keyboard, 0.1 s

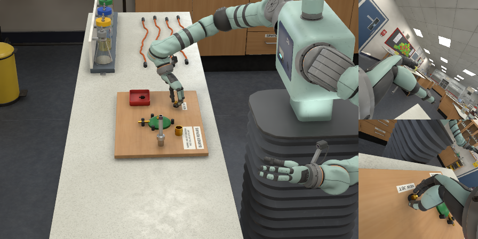R 2 1106 2022, 0 100 0, 59 0 -81, 21, tips 13 23 105, 20 56 105, 5 56 106. L 228 853 1235, -95 -11 29, 25 30 92, 81, tips 13 10 103, 18 -89 104, 3 -89 105. Base. Camera 1145, 1 51 86, 100 -1 0

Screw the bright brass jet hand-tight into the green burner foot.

R> x10 thumb 0 1 0 index 0 -2 0 middle 0 -2 0
